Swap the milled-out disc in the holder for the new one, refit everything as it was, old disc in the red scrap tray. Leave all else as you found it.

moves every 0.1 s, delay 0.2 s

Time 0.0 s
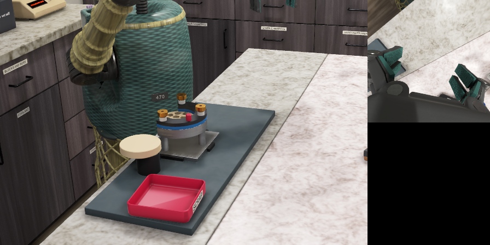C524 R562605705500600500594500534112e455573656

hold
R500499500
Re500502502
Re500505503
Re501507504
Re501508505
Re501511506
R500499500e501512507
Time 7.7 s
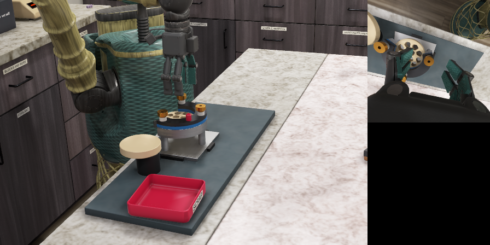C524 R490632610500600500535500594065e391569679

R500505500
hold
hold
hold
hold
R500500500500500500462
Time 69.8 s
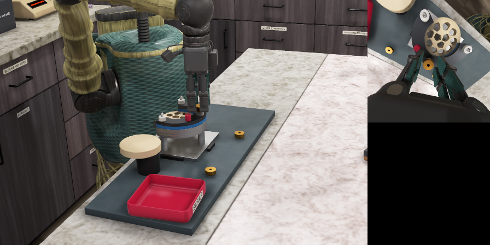C524 R502634589500600500530500595033e417571674

R499500500
R500500500500500500500
R501500501500500500467
hold
hold
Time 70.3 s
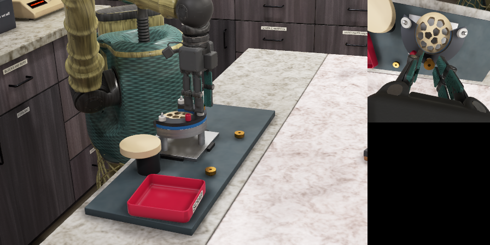C524 R502634589500600500551500586033e418571676

hold
R500500499500499500500
R500500499500485500500
R500500500500465500500
R500500500500452500500e471518471
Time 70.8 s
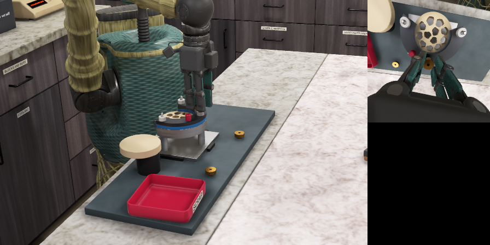C524 R502634590500600500548500588023e417571675

R500500500500448500500
R500500500500448500500
R500500501500448500500
R500500501501447499500
R500500501501447499500
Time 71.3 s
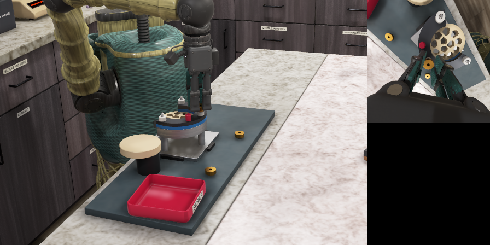C524 R502634589499600500461500592023e406580661

R500500501501448500500
R500500501500448500500
R499500501500447500500
R499501501501447500500
R499501501501450500500e494514487
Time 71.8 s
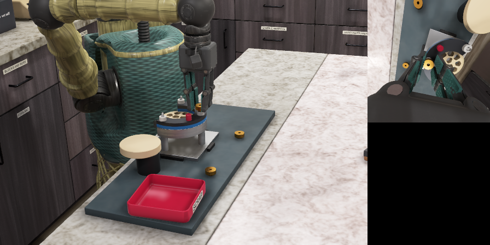C524 R502634589500600499401500517023e399589651

R499501501501452500500
R498501501501453500500
R498501501501451501500
R498501501501448501500
R498501501501447501500
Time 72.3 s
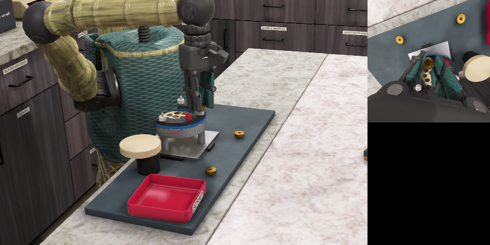C524 R503634589501600499428500431023e397597644

R497501501501448501500
R497501500501448501500
R498502500501448501500
R498502500501448501500
R498502500501447501500
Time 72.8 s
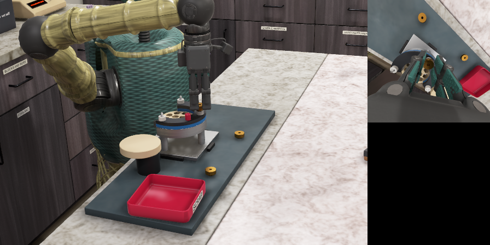C524 R502634589501600499509499400023e395604639

R497501500501447500500
R497501500501448500500
R498501499501448501500
R498501499501448501500
R499501499500447501500
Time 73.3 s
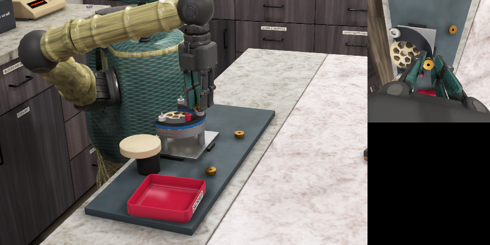C524 R502634590501600500593499462023e395614632

R499501499500448501500
R499501499500448501500
R499501499500448501500
R500501499500447501500
R500501499500456501500
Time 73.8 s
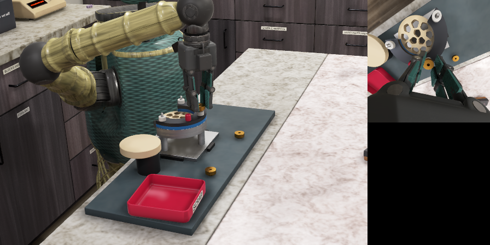C524 R502634590501600500588499548023e396619629

R500501500500476500500
hold
hold
R501501500500500500510
hold
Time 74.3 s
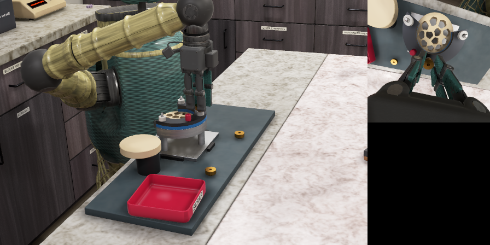C524 R502634589500600500543500590023e397623627

hold
hold
R500499501500502500500
R500500500500519501500
R500500500500539501500
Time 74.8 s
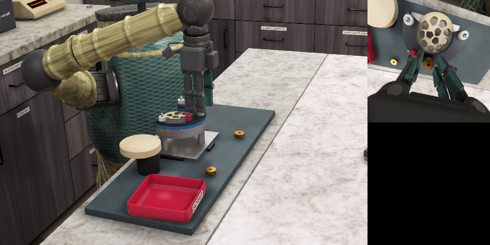C524 R502634589500600500544500590033e397623627

R501499501500549500500
R501499501500552500500
R500500500500553500500
R501500500499553500500
R500499501499553500500
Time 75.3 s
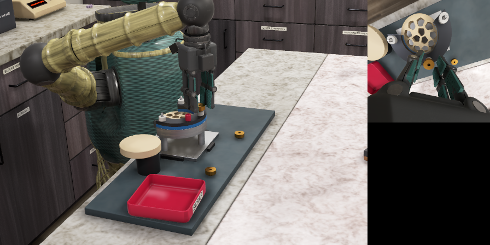C524 R502634589500600501594500533033e396617630

R500499501500553500500
R500499500500553500500
R500500500500553500500
R500500501500552500500
R500499500500553500500
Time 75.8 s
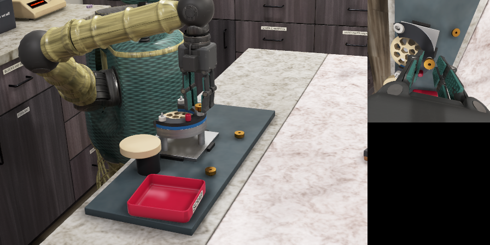C524 R502634589500600500584500446033e396611634

R500499500500553500500
R500500500500552500500
R500500501499553500500
R501499501499553500500
R501499501500553500500
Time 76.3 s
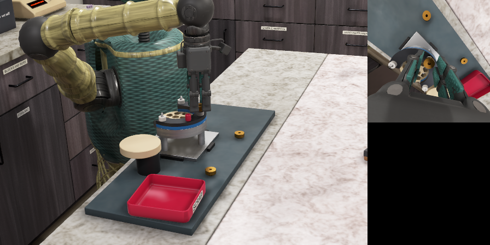C524 R502634589500600500500500400033e396603639

R500499500500553500500
R499500500500553500500
R500500500500552500500
R501499501500552500500
R501499500500552500500
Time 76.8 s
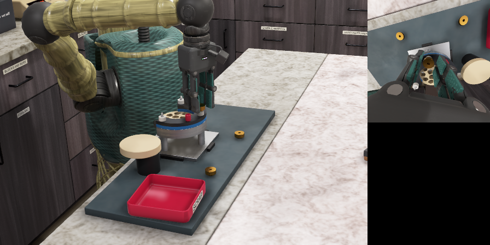C524 R502634589500600500411500455033e398592648

R500499500500552501500
R500500500500553501500
R500500501500553500500
R500499501499553500500
R500499500499553501500
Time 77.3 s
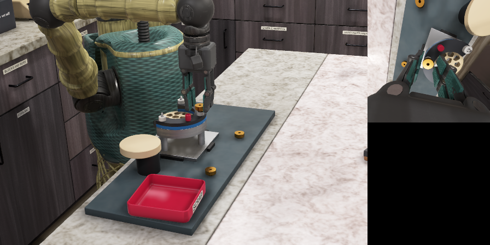C524 R502634589500600501414500551033e403583657

R501500500500552501500
R501500501500552500500
R500499501500553500500
R500499501500552500500
R501499500499551500500
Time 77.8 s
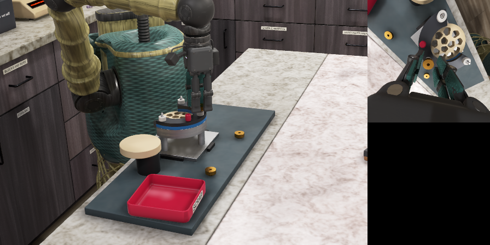C524 R502635589500600500486500599033e409576666

R500500500500535501500
hold
R500500499500502500500
hold
R500500501500500500467
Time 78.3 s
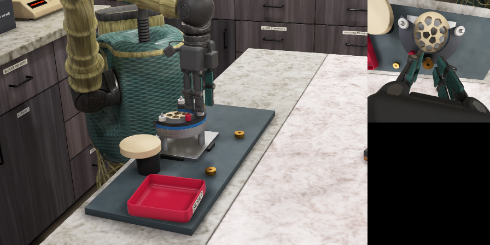C524 R502634589500600500554500584033e417571674

hold
hold
hold
R500500500500498500500
R500500500499482500500
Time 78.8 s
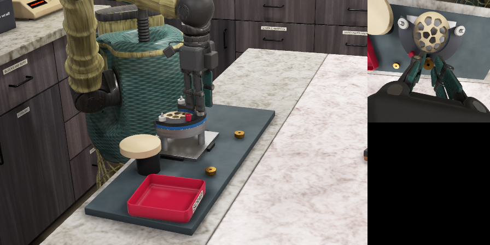C524 R502634590500600500554500584023e417571674

R500500500500461500500e480511482
R500500500500449500500e470519470
R500500500500447500500
R500500500500447499500
R500500501500447499500
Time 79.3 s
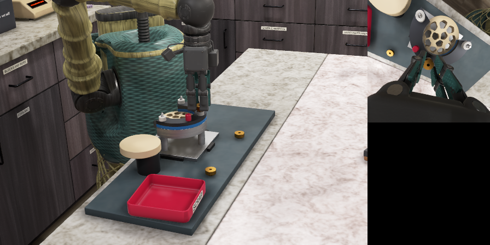C524 R502634589499600500508500600023e410576667

R500500501501447500500
R500499501501447500500
R500499502501447500500
R500499502501447500500
R499499502501450500500
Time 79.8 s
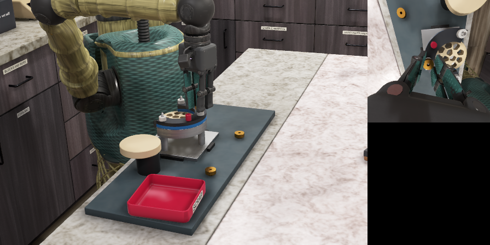C524 R502634589500600499421500561023e402585655

R499499502501454500500
R499499502501454500500e496510491
R499500502501451501500
R499500502501448501500
R498500501501447501500
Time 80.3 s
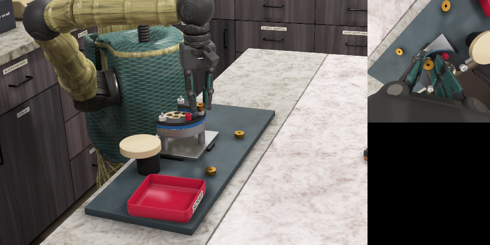C524 R502634589500600499407500464023e397594646

R498500501501447501500
R498500501500447501500
R498500500500447501500
R498500500501447501500
R499500500501448501500
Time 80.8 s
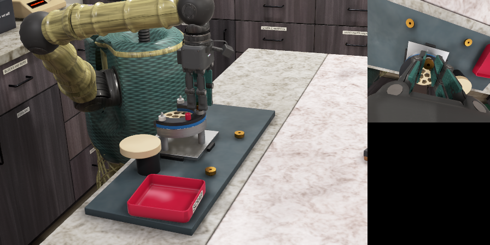C524 R502634590500600499470499405022e396601641

R499500500500447501500
R498500501500447500500
R498499501500447500500
R498499500500447501500
R499500500500448501500
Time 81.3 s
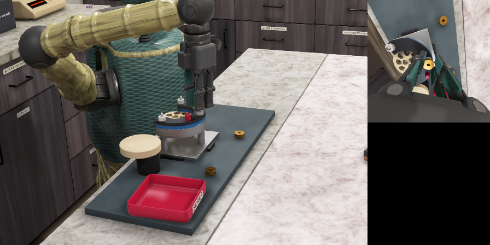C524 R502633590501600500564499423022e395610635

R499500500500448501500
R499500500500447501500
R499499500500447501500
R499500500500447501500
R499500500500448501500
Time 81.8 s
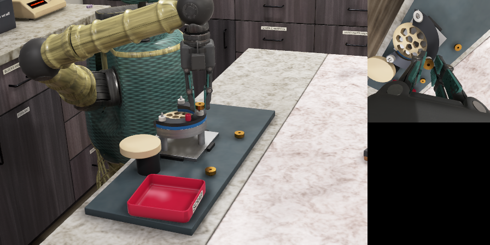C524 R502633590500600500597500522022e396618629

R499500500500448500500
R500499500500457500500
R500500500500478500500
R500500501
hold
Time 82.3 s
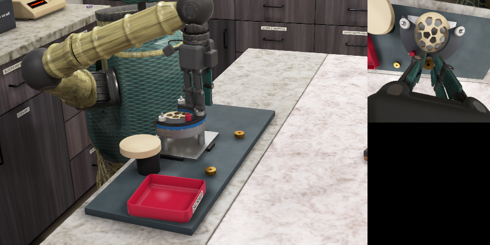C524 R502633589500600500545500589022e397623627

hold
R503489497500504501500e507488506
R506480491500509501500e515477511
R516480475499515500500e531480509
R525491461499521500500
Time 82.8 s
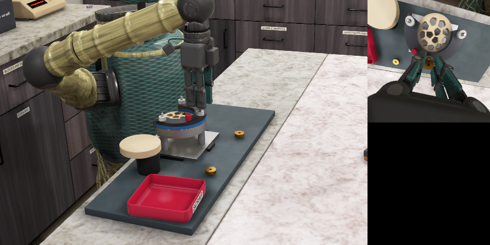C524 R503629588499600500550500587022e400618629

R525517459499526500500
R520539468499528500500
R511552480499527500500
R506558489499525500500
R504552495499520499500
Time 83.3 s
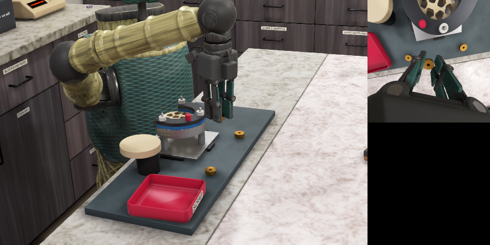C524 R514640571499600500583500555022e416621628

R501540498500515499500
R500526501500508500500
R500515501
hold
hold
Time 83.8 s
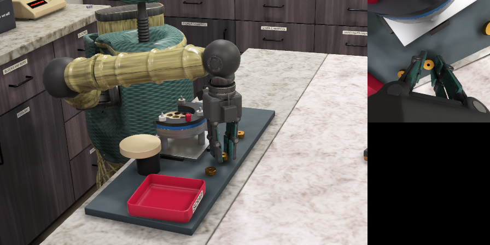C524 R515659569499600500594501535022e411628624

R501502500500500500515
hold
R500501500
hold
R500497501
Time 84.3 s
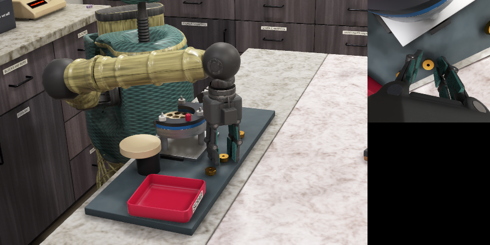C524 R515661569500600499594500535038e411629624

R501489501500501500500
R501477501500504500500
R499460502500511500500
R497449504500519500500
R494445510500524500500e507461521
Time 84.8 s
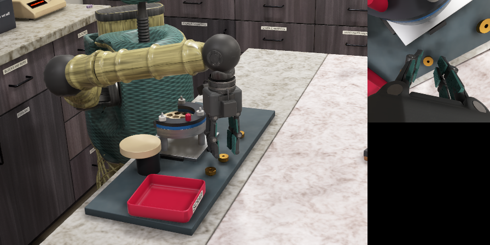C524 R515653569500600500595500530037e412626625

R490448517500526500515e498458525
R481460530499526500500e478459526
R474480539500526500500e459467523
R472503539500524500500
R477522532501520500500
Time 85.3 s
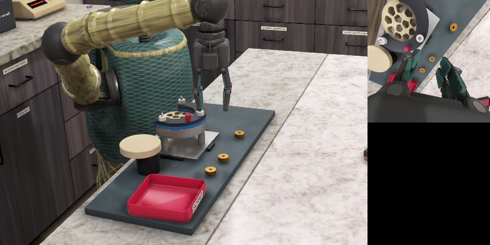C524 R508629580500600499599500484053e411607636

R488531518501512500500
R496530506
R501523501
R501514500
R500506501
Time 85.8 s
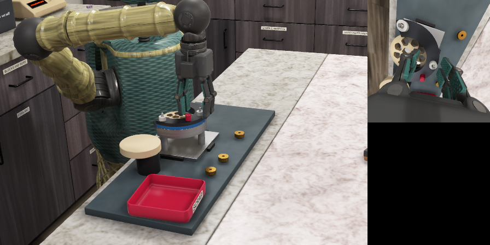C524 R500640590500600499592500461052e392604639

R500501501
hold
hold
R500500500500500500460
R500500500500500500460
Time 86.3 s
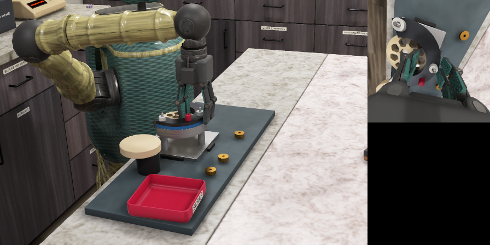C524 R500642590500600500592500461052e391605638

R500500500500500500460
R500500501500500500461
R499500501
hold
hold
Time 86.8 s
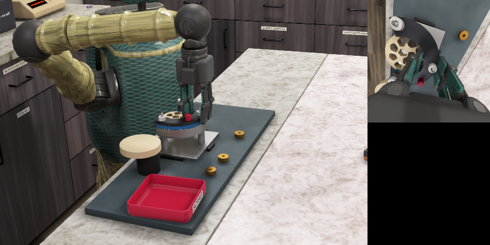C524 R500642590500600500592500461035e391605638

R500499501
R500498501
R500497502
R499496503
R498495502
R498495501
R499495499
R500495498
R501495499
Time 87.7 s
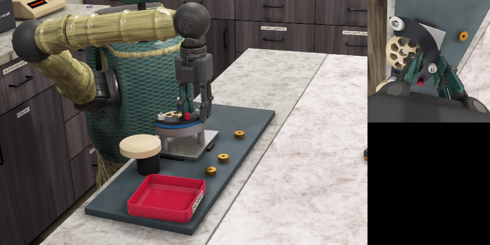C524 R500641590501600500592499461035e391605638

R502495501
R501495501
R500496501
R499497502
hold
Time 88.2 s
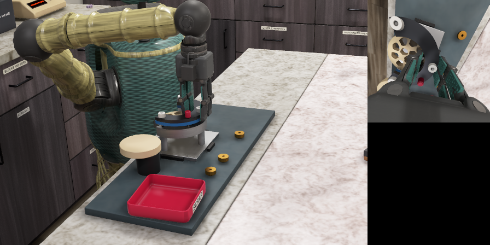C524 R500640590500600500592500461035e392604639

R499499501
hold
hold
R499492501
R499485501
R500481501
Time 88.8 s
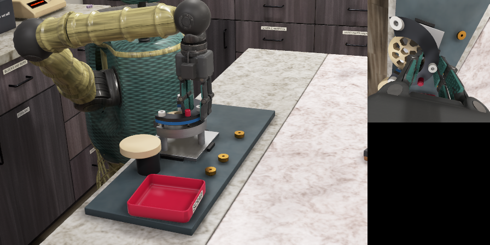C524 R500639590500600500592499461035e392604639

R500480502
R502479506
R505479511
R511483520
R515489528
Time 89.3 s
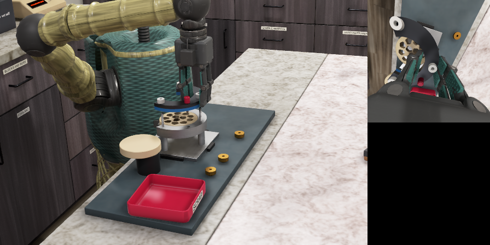C524 R500629592500600500592500461035e395600642

R517494532
R517497531
R516499531
R516500532
R516499532
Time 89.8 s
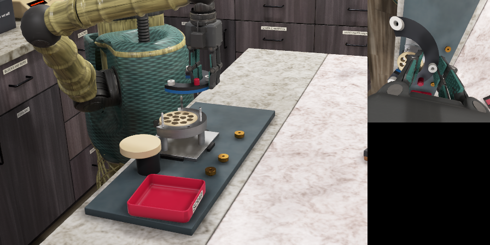C524 R507625606500600499592500461035e397596645

R517501531
R516508529e506493506
R513515526
R510523520
R507529514
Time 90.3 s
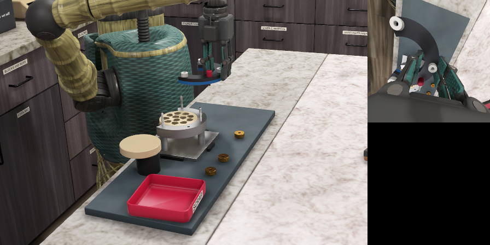C524 R515626623500600499592500461035e400592648

R505533509
R503534507
R502534505
R501533503
R501529501
